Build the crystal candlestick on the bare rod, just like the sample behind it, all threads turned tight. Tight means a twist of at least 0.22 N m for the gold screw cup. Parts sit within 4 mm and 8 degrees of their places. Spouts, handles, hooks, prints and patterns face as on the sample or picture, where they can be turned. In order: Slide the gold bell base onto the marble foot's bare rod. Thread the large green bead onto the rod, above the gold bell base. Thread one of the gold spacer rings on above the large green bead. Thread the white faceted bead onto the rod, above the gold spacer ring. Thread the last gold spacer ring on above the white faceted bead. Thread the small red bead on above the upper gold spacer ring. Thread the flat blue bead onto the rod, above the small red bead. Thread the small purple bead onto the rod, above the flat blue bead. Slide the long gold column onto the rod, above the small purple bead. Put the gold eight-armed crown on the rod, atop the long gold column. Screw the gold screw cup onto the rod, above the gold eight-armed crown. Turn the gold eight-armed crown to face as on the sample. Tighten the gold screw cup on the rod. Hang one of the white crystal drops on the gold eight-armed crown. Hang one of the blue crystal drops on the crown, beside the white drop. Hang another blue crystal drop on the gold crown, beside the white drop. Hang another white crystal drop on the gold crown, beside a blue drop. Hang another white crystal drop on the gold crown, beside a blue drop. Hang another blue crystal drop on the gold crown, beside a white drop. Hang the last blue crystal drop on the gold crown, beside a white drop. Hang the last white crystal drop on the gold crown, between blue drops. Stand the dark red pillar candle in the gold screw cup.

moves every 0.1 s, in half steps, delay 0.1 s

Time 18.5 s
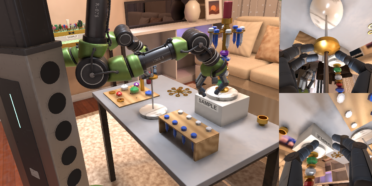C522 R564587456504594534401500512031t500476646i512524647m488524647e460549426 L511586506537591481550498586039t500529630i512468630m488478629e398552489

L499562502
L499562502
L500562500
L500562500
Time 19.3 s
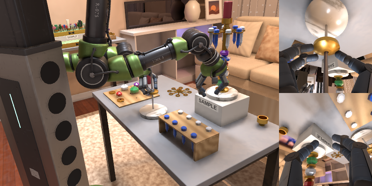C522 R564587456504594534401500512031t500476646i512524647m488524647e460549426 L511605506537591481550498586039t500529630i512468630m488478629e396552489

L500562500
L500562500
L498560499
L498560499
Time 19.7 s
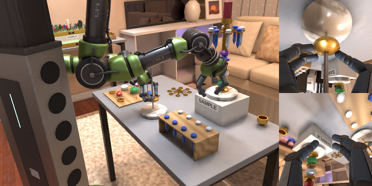C522 R564587456504594534401500512031t500476646i512524647m488524647e460549426 L512614506537591481550498586039t500529630i512468630m488478629e397552489

L498556499
L498550499
L500540500
L498530499t500494498i500509498
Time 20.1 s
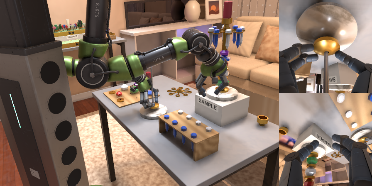C522 R564587456504594534401500512031t500476646i512524647m488524647e460549426 L512623506537591481550498586039t500529630i512468630m488478629e399552490

L497516501t500498499i500503499
L495504501t500501500i500499501m500499500
Lt500502500i500498503m500498500
Lt500504500i500497505m500496500
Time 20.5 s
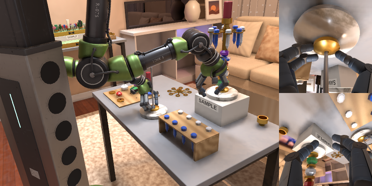C522 R564587456504594534401500512031t500476646i512524647m488524647e460549426 L511625506537591481550498586040t500530630i512467631m488478629e400552490

Lt500505501i500496506m500496500
L498502499i500498503m500493502
Lt500502501i500500501m500494502
hold
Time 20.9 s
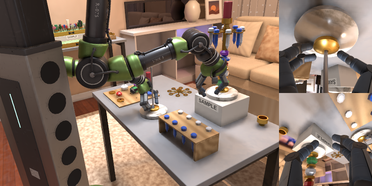C522 R564587456504594534401500512031t500476646i512524647m488524647e460549426 L511624506537591481551498586049t500534631i512465635m488472630e399552490

L495502501
L478494515i500499500
L455482534500498500500
L441464563500490500500i500500499
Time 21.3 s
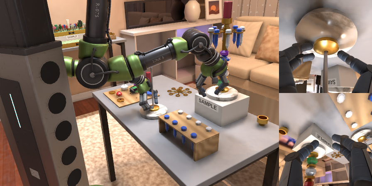C522 R564587456504594534401500512031t500476646i512524647m488524647e460549426 L510624507537591481550498586051t500535631i512465635m488469631e399552490

L436448588500480500500t500504506i500497504m500494507
L452440608498468499500t500506508i500496505m500493509
L473438620498460499500t500505507m500493508
L486442628497452501500
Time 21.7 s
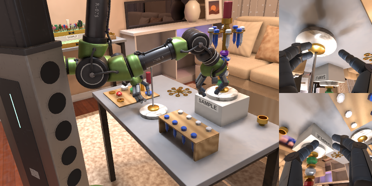C522 R564586456504594534401500512031t500476646i512524647m488524647e460549426 L501616521539591484541498591060t500539637i512461639m488463638e391552489

L488452634497448501500i500500501
L477468637499446502500
L463484638499446502500
L448498634499446502500
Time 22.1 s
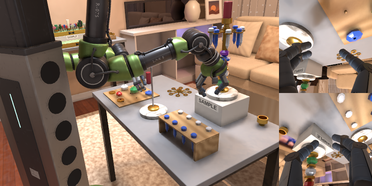C522 R564587456504594534401500512031t500476646i512524647m488524647e460549426 L499609542542590494514500599063t500541639i512461640m488461640e395552491

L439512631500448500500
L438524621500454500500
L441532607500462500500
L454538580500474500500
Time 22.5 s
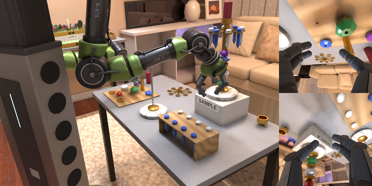C522 R564587456504594534401500512031t500476646i512524647m488524647e460549426 L491610563542590504487501599063t500541639i512461640m488461640e398552494

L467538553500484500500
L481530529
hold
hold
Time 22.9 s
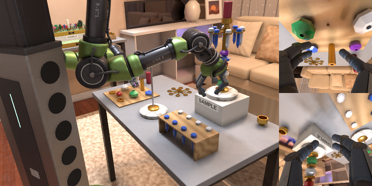C522 R564587457504594534401500512031t500476646i512524647m488524647e460549426 L486616572542591508478502598063t500541639i512461640m488461640e400552496

hold
hold
L492484474500516500500
L487470451500532500500
L488470424500546500500
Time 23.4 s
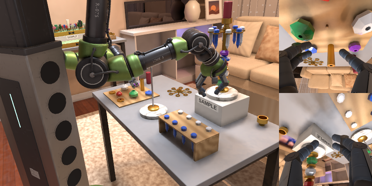C522 R564587456504594534401500512031t500476646i512524647m488524647e460549426 L485616572542591507480501598063t500541639i512461640m488461640e400552496

L497482413500552500500
L502508428500542500500
L505528452501528498500
L503530474
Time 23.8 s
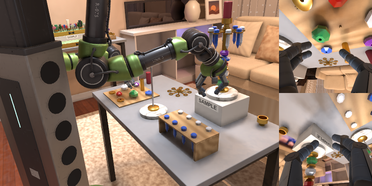C522 R564586456504594534401500512031t500476646i512524647m488524647e460549426 L484612559542591497504501600063t500541639i512461640m488461640e393552491

L502522489
hold
L499504497500500500500
hold
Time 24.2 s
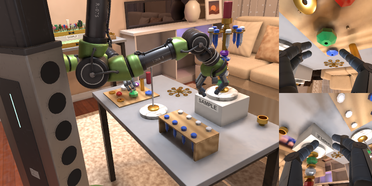C522 R564587457504594534401500512031t500476646i512524647m488524647e460549426 L485616556542591495510501599063t500541639i512461640m488461640e392552490

hold
L500518500
L500534500
L498548499
L498550499
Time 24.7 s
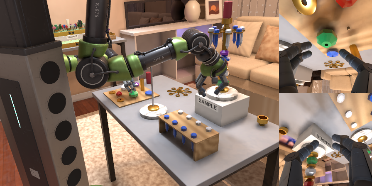C522 R564587456504594534401500512031t500476646i512524647m488524647e460549426 L485618556542591495510501599063t500541639i512461640m488461640e392552490

L498544499
L498536499
L498528499
L498522499
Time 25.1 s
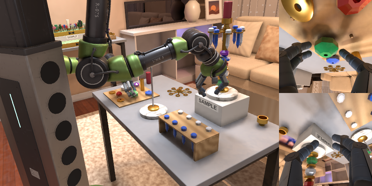C522 R564587456504594534401500512031t500476646i512524647m488524647e460549426 L485625556542591495510501599063t500541639i512461640m488461640e394552491

hold
hold
hold
Lt500496494i500504494m500505494
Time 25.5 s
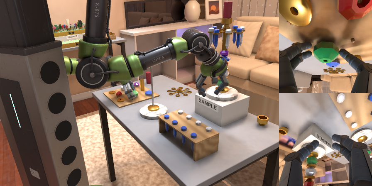C522 R564587456504594534401500512031t500476646i512524647m488524647e460549426 L485627556542591495510501599063t500541639i512461640m488461640e394552491

Lt500488490i500512490m500512490
Lt500488491i500512491m500512491
Lt500499500i500499500m500499500
Lt500497501i500500502m500500502
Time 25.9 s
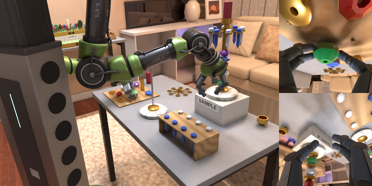C522 R564587456504594534401500512031t500476646i512524647m488524647e460549426 L485628556542591495510501599048t500534632i512469632m488469632e394552491

Lt500492499i500504501m500504501
Lt500489497i500508499m500508499
hold
Lt500490496i500508497m500508497
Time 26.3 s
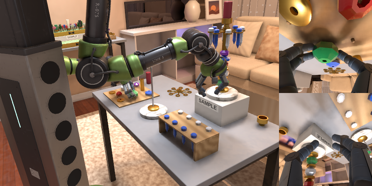C522 R564587456504594534401500512031t500476646i512524647m488524647e460549426 L485627556542591495510501599047t500532633i512468635m488468634e394552491

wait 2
L498478499t500491497
L499452497
L501416494500504500500
L503392486500508500500
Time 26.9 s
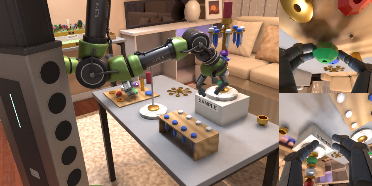C522 R564587456504594534401500512031t500476646i512524647m488524647e460549426 L485623556542591495510501600047t500532632i512468634m488468634e394552491

L510378471500514500500
L515372453500518500500
L521374439500522500500
L524376431500526500500
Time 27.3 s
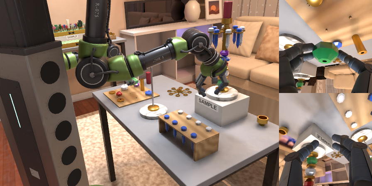C522 R564587456504594534401500512031t500476646i512524647m488524647e460549426 L487604552542591492517501599047t500532632i512468634m488468634e391552489

L526378427498528499500
L526378427498528499500
L527378425498528499500
L528378424500528500500
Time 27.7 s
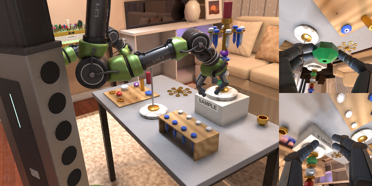C522 R564587456504594534401500512031t500476646i512524647m488524647e460549426 L491585541540591486531501595047t500532632i512468634m488468634e390552488

L528380424500530500500
L528380424499530502500
L532382424498528499500
L538384422498528499500
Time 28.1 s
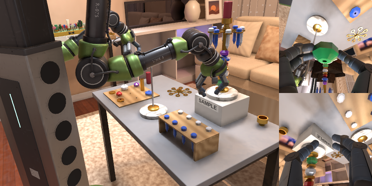C522 R564587456504594534401500512031t500476646i512524647m488524647e460549426 L495566529537591481545501589047t500532632i512468634m488468634e394552490

L549390422498526499500
L558400423500526500500
L567426423499522502500
L565456427499518502500
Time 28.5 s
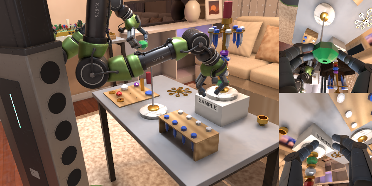C522 R564587456504594534401500512031t500476646i512524647m488524647e460549426 L503549517534591475557501582047t500532632i512468634m488468634e406551494

L547492442498514499500
L523516460
L506522478
L499516490500502500500
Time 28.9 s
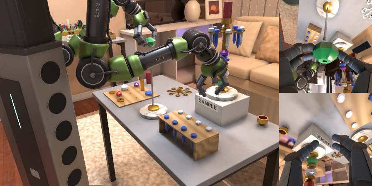C522 R564587456504594534401500512031t500476646i512524647m488524647e460549426 L510547508532591473563501578047t500532632i512468634m488468634e414549494

hold
L498504499500500500500
hold
hold
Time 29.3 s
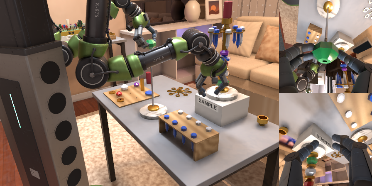C522 R564587456504594534401500512031t500476646i512524647m488524647e460549426 L511548507532591472563501577047t500532632i512468634m488468634e413549493

L497502498
L497506498499502502500
L497508498
L498510499498502503500
L498512499498502503500
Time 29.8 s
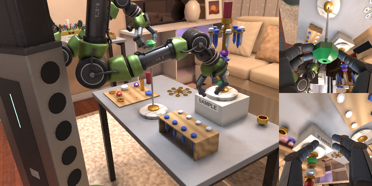C522 R564587456504594534401500512031t500476646i512524647m488524647e460549426 L510549507531591472564502577047t500532632i512468634m488468634e413549493

L498512499498502503500
L498514499
L496514500t500492498m500508497
L496516500
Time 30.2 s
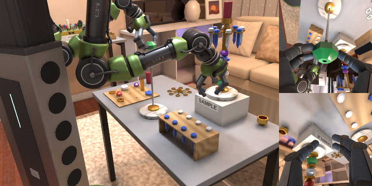C522 R564587456504594534401500512031t500476646i512524647m488524647e460549426 L511551507529591471564504576047t500532632i512468634m488468634e414549494

L496516500
L498514499
hold
hold
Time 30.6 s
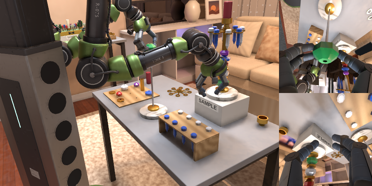C522 R564587456504594534401500512031t500476646i512524647m488524647e460549426 L510553507529591470565504576047t500532633i512468634m488469633e412550493

hold
hold
L497528498
L497558498
L497596498
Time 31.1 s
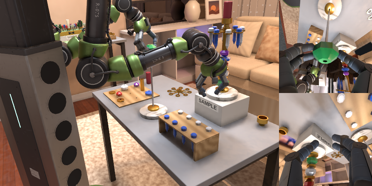C522 R564587456504594534401500512031t500476646i512524647m488524647e460549426 L511554507529591471565504576047t500532633i512469634m488469633e412550493

L498622499
L498638499
L497646501
L498650499
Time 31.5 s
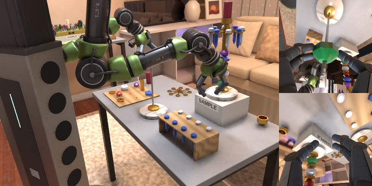C522 R564587456504594534401500512031t500476646i512524647m488524647e460549426 L511570507529591470565504576047t500532633i512468634m488469633e405551492

L498652499
L497652498
L497648498
L497634498
